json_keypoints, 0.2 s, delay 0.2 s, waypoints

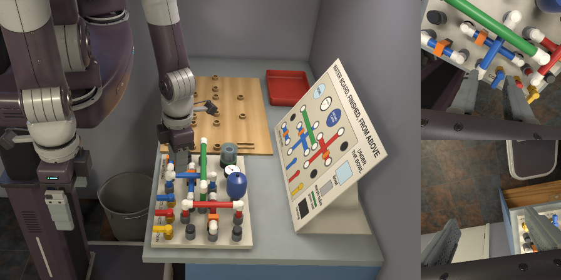R 93 -382 247, 0 0 -100, 0 100 0, 94. L 273 -146 137, -1 1 -100, 36 -93 -1, 37. Base. Camera 322 -905 828, 3 77 -63, 100 -1 4
{"right": {"points": [93.3, -381.9, 366.6, 93.2, -438.6, 246.5, 93.2, -324.6, 246.8]}, "left": {"points": [274.4, -147.2, 256.8, 283.5, -172.9, 136.5, 263.2, -119.6, 137.1]}, "base": [0.0, 0.0, 0.000]}

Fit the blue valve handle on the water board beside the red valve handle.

{"right": {"points": [93.6, -381.5, 366.8, 93.5, -438.5, 246.8, 93.5, -324.5, 246.8]}, "left": {"points": [306.3, -77.1, 316.8, 328.6, -90.7, 196.2, 279.2, -62.2, 197.4]}, "base": [0.1, -0.1, 0.000]}
